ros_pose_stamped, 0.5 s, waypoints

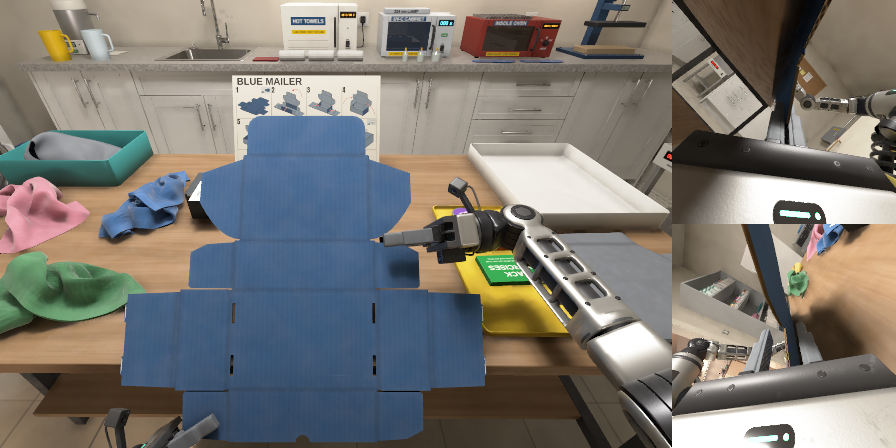R 529 -84 940, -7 99 -8, 70 0 -71, 34. L 342 191 737, 33 -84 43, -79 1 62, 2. Base. Camera 127 1 1271, 80 0 -59, 0 -100 0
right_pose: {position: {x: 0.5285, y: -0.0841, z: 0.9396}, orientation: {x: -0.669, y: -0.303, z: -0.233, w: 0.637}}
right_gripper: {position: 0.0340}
left_pose: {position: {x: 0.3418, y: 0.1914, z: 0.7373}, orientation: {x: 0.520, y: -0.116, z: 0.476, w: 0.700}}
left_gripper: {position: 0.0024}
base: {forward: 0.0000, left: 0.0000, turn_left: 0.000}

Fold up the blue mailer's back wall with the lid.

right_pose: {position: {x: 0.5267, y: -0.0575, z: 0.9378}, orientation: {x: -0.669, y: -0.303, z: -0.233, w: 0.638}}
right_gripper: {position: 0.0000}
left_pose: {position: {x: 0.3417, y: 0.1912, z: 0.7377}, orientation: {x: 0.518, y: -0.116, z: 0.478, w: 0.700}}
left_gripper: {position: 0.0000}
base: {forward: -0.0001, left: 0.0000, turn_left: 0.000}
